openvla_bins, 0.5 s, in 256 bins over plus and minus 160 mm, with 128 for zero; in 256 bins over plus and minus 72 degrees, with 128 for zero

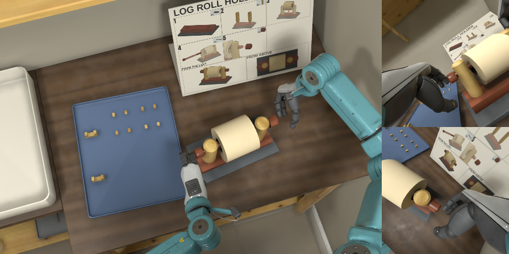R 267 -25 1324, 3 82 57, -35 -52 78, 46, tips 15 16 125, 21 77 125, 4 77 126. L 7 111 1304, -2 -21 98, 36 91 20, 46, tips 16 -16 124, 21 -77 126, 4 -77 125. Base. Camera 1370, 0 -34 -94

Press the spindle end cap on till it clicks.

129 132 123 128 128 128 123 128 128 128 128 128 128 128 128 128 128 128 128 128 128 128 124 128 128 128 128 128 128 128 128 128 128 128 128
